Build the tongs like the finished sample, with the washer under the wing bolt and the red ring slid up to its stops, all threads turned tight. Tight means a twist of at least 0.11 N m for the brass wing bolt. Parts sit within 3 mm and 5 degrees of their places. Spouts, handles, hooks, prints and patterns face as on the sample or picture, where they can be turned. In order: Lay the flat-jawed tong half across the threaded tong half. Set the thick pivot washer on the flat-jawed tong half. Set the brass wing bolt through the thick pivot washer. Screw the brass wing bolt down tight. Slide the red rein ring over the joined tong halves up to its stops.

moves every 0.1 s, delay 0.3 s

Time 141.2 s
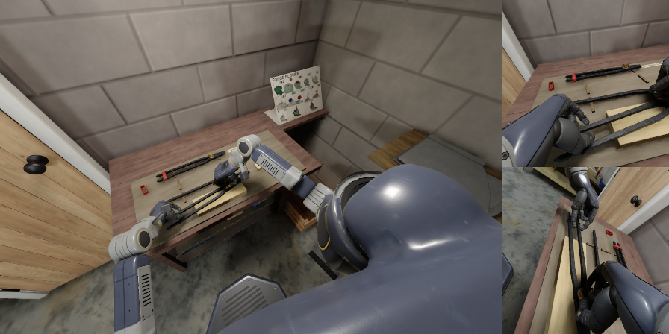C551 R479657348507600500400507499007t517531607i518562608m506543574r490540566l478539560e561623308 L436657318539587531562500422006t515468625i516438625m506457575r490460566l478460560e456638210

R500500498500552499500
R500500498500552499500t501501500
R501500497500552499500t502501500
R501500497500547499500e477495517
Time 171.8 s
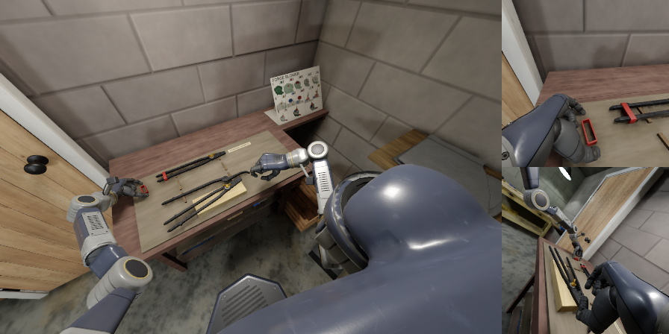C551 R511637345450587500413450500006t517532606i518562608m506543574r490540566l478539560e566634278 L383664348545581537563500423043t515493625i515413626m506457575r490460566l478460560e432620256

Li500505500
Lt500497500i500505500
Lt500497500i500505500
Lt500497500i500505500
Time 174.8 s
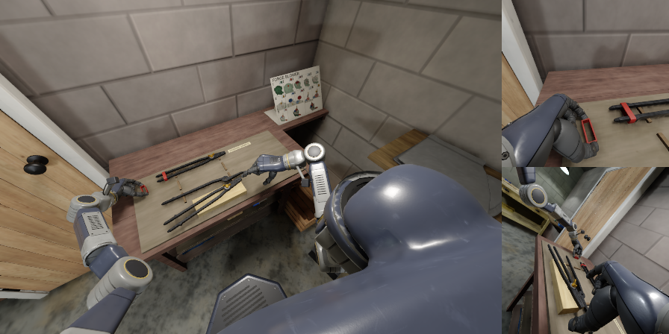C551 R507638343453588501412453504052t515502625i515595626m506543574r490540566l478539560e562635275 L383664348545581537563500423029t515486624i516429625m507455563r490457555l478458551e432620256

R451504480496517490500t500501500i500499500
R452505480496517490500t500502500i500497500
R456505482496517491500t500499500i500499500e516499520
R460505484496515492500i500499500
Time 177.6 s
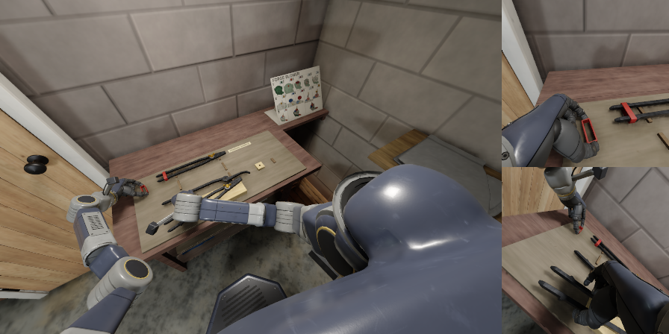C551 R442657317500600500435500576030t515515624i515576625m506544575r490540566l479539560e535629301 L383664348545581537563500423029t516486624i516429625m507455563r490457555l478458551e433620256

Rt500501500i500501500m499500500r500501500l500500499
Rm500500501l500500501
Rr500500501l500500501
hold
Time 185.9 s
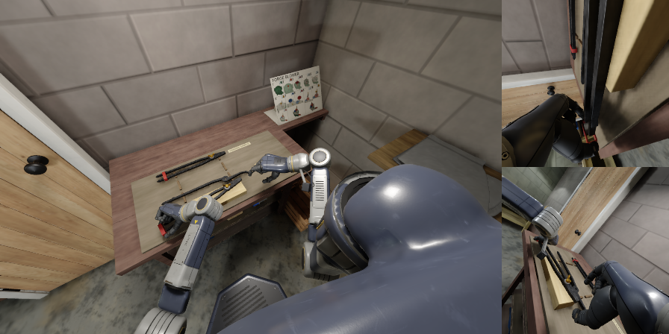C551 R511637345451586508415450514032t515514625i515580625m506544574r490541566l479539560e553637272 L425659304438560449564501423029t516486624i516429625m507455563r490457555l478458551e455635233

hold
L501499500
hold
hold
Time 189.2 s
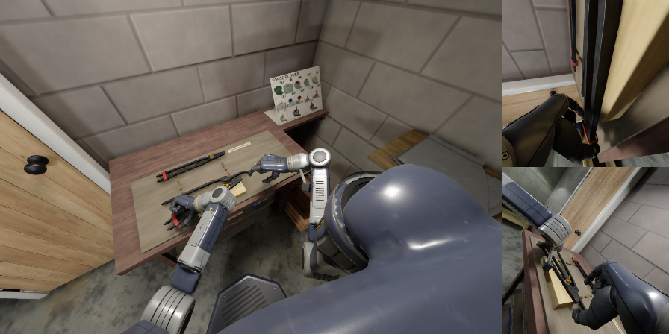C551 R511637345450586508415450514032t515514625i515580625m506544574r490541566l479539560e553637272 L434659312438560449564501423034t516489624i516425626m507455563r490457555l478458551e458631243

Lt499498500m500500504r500499505l501501505
Lm500500503l501501504
Ll501500504
Lr500500502
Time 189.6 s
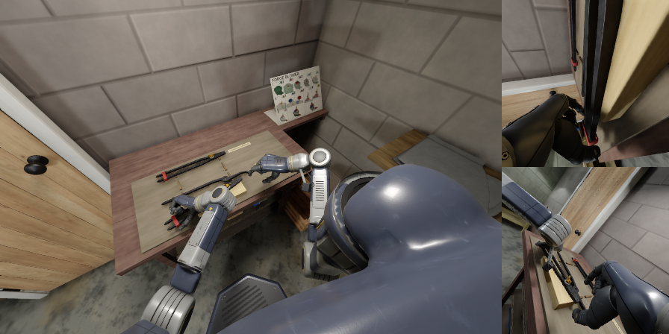C551 R511637345450586508415450514032t515514625i515580625m506544574r490541566l479539560e553637272 L434659312438560449564501423041t516492624i515416626m507457571r490459560l478460555e458631243

Lm500500501
Lr500501501
L500494499r500501501
L500485499
L498474498502500498500
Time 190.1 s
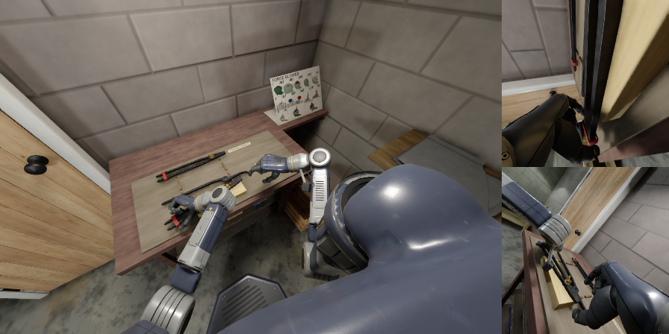C551 R511637345450586508415450514032t515514625i515580625m506544574r490541566l479539560e553637272 L434659312438560449564501423040t515491624i515416626m507457574r490459565l479461560e458631243

L495465496504500494500
L493464493507500491500
L491467491509500489500
L491473491509500489500
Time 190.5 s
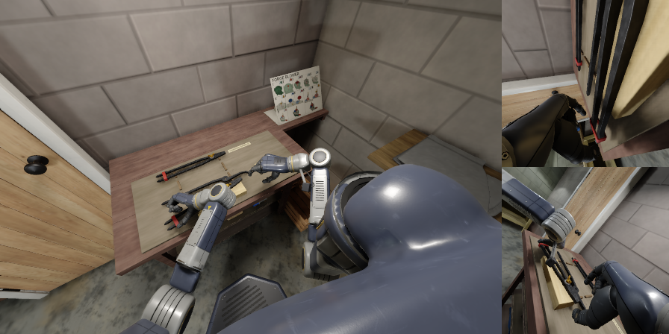C551 R511637345450586508415450514032t515514625i515580625m506544574r490541566l479539560e553637272 L434652312439561450564501423040t515491624i515416626m507457574r490460566l479461560e458631244

L492480493507500491500
L496488496504500495500
L498495498502499498500
hold
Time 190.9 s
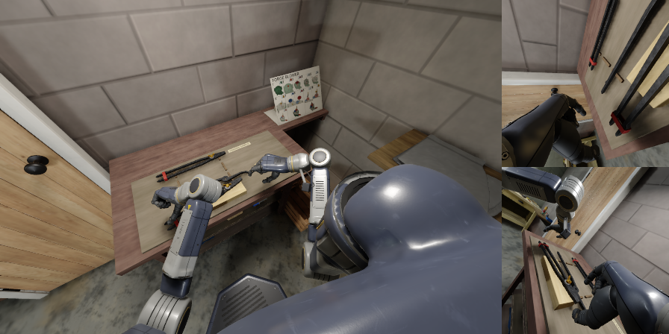C551 R511637345450586508415450514032t515514625i515580625m506544574r490541566l479539560e553637272 L431639309449576458564500423040t515491624i515416626m507457574r490460566l479461560e456632242

hold
hold
hold
hold
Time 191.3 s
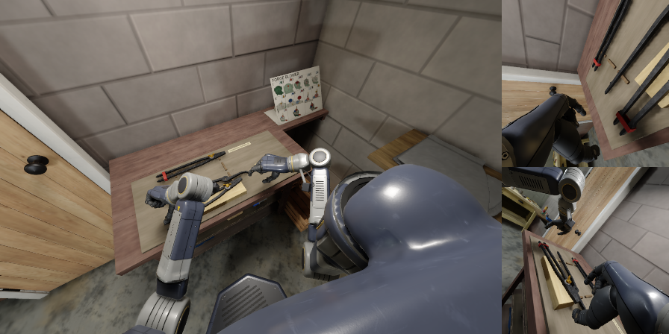C551 R511637345450586508415450514032t515514625i515580625m506544574r490541566l479539560e553637272 L430636309454580461564500423040t515491624i515416626m507457574r490460566l479461560e456632242

hold
hold
hold
hold
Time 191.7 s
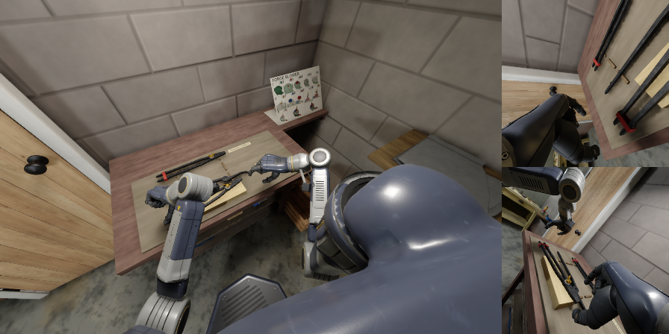C551 R511637346450586508415450514032t515514625i515580625m506544574r490541566l479539560e553637272 L430636309453580461564500423040t515491624i515416626m507457574r490460566l479461560e456632242

hold
hold
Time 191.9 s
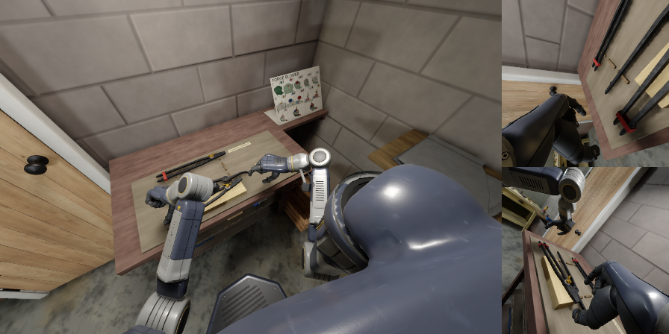C551 R511637345450586508415450514032t515514625i515580625m506544574r490541566l479539560e553637272 L430636309453580461564500423040t515491624i515416626m507457574r490460566l479461560e456632242

hold
hold
hold
L500499498
done
